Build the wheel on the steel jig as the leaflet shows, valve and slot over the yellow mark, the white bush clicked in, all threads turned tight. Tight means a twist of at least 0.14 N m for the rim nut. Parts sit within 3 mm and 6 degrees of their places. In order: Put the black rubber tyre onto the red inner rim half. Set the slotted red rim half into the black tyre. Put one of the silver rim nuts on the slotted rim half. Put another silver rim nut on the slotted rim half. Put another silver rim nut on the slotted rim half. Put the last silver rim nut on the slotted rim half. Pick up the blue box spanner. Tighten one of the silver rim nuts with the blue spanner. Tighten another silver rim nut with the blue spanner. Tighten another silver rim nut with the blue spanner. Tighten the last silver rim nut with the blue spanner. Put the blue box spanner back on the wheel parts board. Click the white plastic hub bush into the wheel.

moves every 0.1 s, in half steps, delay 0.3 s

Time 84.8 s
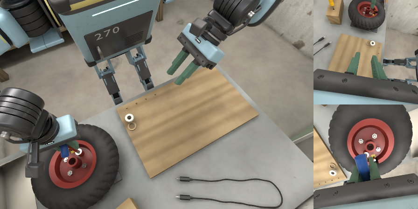C560 R435626284499600500401499484017e360577299 L507601324440573468452499588030e589580399

R500500500500616500500
R500500500500618500500
R500500500500610500500
R500500500500568500500
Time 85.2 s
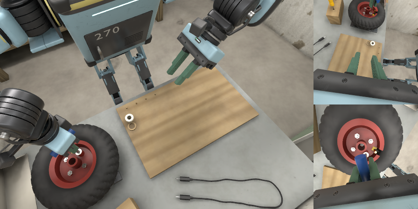C560 R435626284498600500424499565017e360576299 L507601325440573468452499588030e589580399

R502500500500524500500
hold
hold
R500500500500500498540
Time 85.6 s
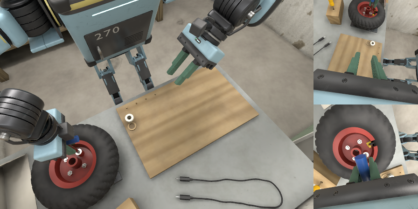C560 R435626284498600501477499597017e360576299 L507601325440573468452499588030e589580399

R500500500500500498540
R500500500500500500539
hold
hold
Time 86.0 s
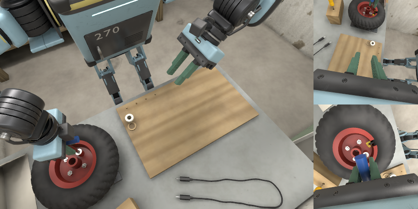C560 R435626284499600501477499597033e360576299 L507601324440573468452499588030e589580399

hold
R500500500500492500532e496494502
R500500500500452498500e498496502
R500500502500410500500
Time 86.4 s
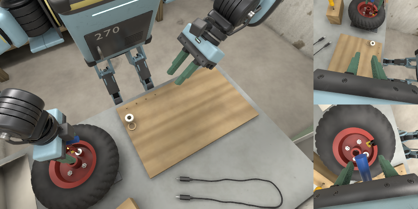C560 R435626284498600501477499597065e360576299 L507601324440573468452499588030e589580399

R500500500498388500500
R500500500500384500500e500500500
R500500500500384500500
R500500500500384500500
